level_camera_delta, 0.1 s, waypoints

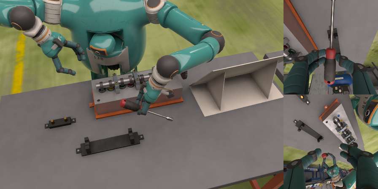R -246 646 656, 51 86 2, 36 -24 90, 48, tips 0 -33 145, 12 32 147, -12 32 147. L -14 777 553, -39 92 -2, -5 -5 -100, 20, tips 0 18 145, 12 -18 146, -12 -19 146. Base. Camera 991, -1 78 62, 100 1 0

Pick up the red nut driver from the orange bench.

R541446490472460473499t500500500i500500500m500500500 L445438552503494525486t500481492i500514495m500515494 B500500500
